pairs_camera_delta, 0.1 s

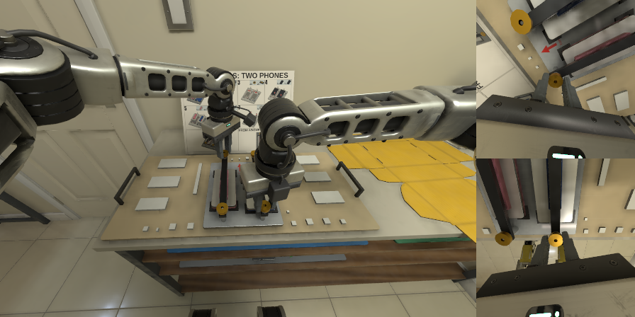R 63 107 370, 0 75 66, 97 -17 19, 26. L -45 -22 513, 0 75 67, -62 52 -58, 27. Base. Camera 1229, 0 -75 -66

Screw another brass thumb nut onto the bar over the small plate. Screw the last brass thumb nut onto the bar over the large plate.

R: grip=-4 | L: position x=+0 y=+0 z=+0 grip=-6 | base forward=+0 left=+0 turn_left=+0.0
